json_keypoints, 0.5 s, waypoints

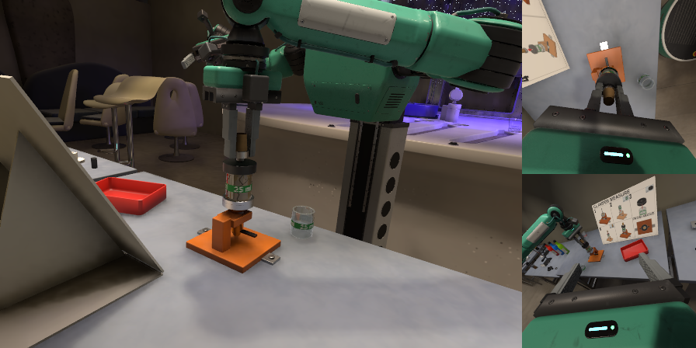R 538 -166 324, 69 63 -36, 57 -77 -28, 110. L 713 262 170, 0 -2 -100, -100 9 0, 25. Camera 1006 666 275, -62 -74 -28, -78 63 6
{"right": {"points": [455.3, -241.9, 366.6, 500.9, -115.7, 341.9, 574.7, -216.3, 305.6]}, "left": {"points": [713.2, 263.4, 289.5, 690.7, 263.7, 169.5, 735.2, 259.6, 169.5]}}

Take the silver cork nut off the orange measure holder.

{"right": {"points": [454.9, -240.9, 366.9, 500.5, -114.7, 342.1, 574.4, -215.4, 306.0]}, "left": {"points": [712.8, 266.5, 288.9, 702.0, 250.9, 169.2, 721.1, 280.1, 168.7]}}
